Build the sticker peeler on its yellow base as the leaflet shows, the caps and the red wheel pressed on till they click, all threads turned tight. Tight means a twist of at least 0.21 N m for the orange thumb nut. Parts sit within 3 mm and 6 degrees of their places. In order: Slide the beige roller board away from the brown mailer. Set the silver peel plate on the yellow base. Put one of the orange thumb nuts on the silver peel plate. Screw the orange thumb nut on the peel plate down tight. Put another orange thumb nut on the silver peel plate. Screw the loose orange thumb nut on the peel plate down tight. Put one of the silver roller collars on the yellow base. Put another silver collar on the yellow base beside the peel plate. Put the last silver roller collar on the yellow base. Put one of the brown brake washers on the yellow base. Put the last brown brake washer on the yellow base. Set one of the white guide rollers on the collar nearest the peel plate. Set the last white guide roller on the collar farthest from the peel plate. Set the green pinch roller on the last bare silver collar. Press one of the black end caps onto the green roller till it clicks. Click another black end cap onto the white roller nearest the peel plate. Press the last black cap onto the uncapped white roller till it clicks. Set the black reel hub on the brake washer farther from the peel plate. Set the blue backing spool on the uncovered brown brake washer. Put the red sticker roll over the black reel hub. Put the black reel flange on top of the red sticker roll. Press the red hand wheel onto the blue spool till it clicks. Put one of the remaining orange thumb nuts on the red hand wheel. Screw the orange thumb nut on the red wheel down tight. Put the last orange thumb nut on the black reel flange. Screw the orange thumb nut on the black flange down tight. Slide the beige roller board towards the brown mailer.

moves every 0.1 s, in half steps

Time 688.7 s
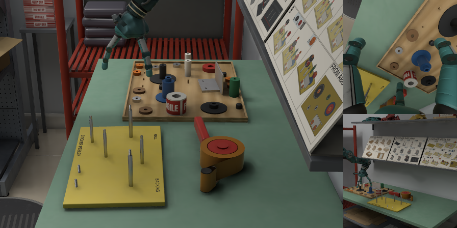C526 R472642622500600500599500513148t500416653i573542653m427542653e429560625

hold
R502498504500492500500t500506500i495497500m505497500
R504494511499478502500t500512500i490494500m510494500
R505494519500464503500t500511500i490494500m510494500
R504496527500454503500t500509500i491495500m509495500
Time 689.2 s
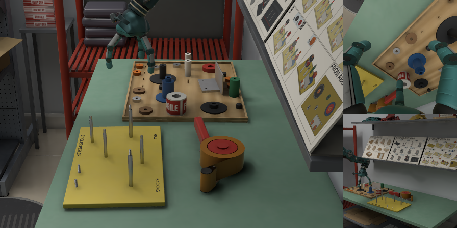C526 R473641624499600500596501526130t500427653i563537653m437537653e430558627

R503498528500448500500t500506500i491495500m509495500
R500498528500444500500t500505500i491495500m509495500
R496500527500444500500t500505500i491495500m509495500
R496502527500444500500t500507500i491495500m509495500
R495504529500446500500t500508500i490494500m510494500
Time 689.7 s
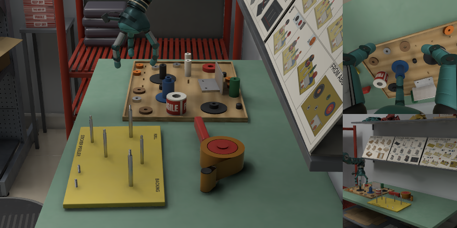C526 R473641631499600500573501568104t500436653i550529653m450529653e424565635

R496504530500446500500t500508500i490494500m510494500
R496506527500444500500t500508500i490494500m510494500
R496508527500444500500t500508500i490494500m510494500
R493508528501446498500t500508500i489494500m511494500
R493510528501446498500t500509500i489494500m511494500
